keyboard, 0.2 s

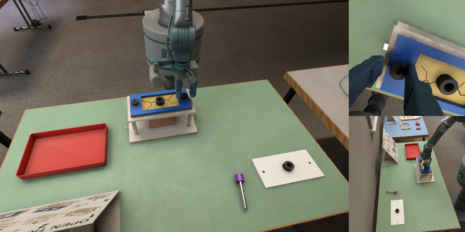R 29 539 553, 0 100 -1, -97 0 -26, 42. Base. Camera 695, 1 77 64, 100 -1 0

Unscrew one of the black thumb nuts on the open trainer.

> d2 s3 q13 x40
